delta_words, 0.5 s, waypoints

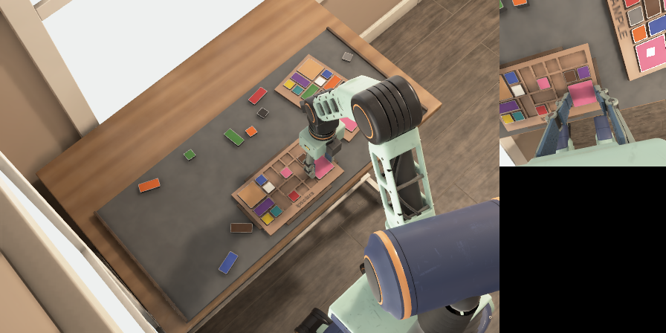R 82 1505 718, 0 100 0, 75 0 66, 53. Base. Camera 1547, -6 90 43, 100 7 0

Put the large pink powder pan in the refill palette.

R down 2 open 15 B500500500
